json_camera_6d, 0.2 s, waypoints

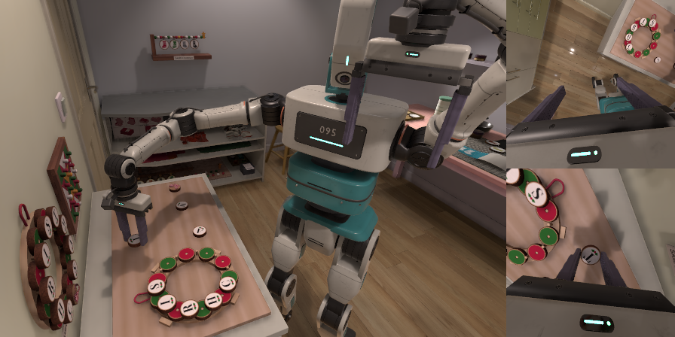R -367 219 924, -4 87 50, -96 -17 22, 48. L 230 -37 504, -4 87 49, -82 -31 48, 128. Base. Camera 745, 4 -87 -49
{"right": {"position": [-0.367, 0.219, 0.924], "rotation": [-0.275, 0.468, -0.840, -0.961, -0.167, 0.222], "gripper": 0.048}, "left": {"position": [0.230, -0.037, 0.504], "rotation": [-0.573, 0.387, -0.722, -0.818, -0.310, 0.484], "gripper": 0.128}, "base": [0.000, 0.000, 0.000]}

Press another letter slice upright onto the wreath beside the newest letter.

{"right": {"position": [-0.350, 0.227, 0.910], "rotation": [0.243, 0.488, -0.838, -0.969, 0.089, -0.229], "gripper": 0.038}, "left": {"position": [0.230, -0.037, 0.504], "rotation": [-0.573, 0.386, -0.723, -0.819, -0.310, 0.484], "gripper": 0.128}, "base": [0.000, 0.000, -0.001]}
